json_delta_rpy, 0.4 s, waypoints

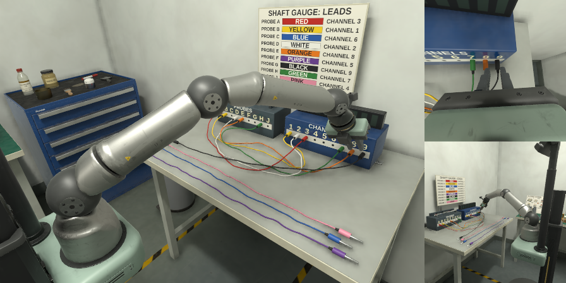R 774 -377 100, 56 -20 -81, 1 -97 25, 22. Base. Camera -68 -597 557, 60 64 -47, 70 -71 -7

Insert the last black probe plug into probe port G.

{"arm": {"position": {"x": -54.5, "y": 130.8, "z": 14.3}, "rotation": {"roll": 1.9, "pitch": 2.3, "yaw": 15.9}}, "base": {"forward": 0.1, "left": 0.0, "turn_left": 0.0}}
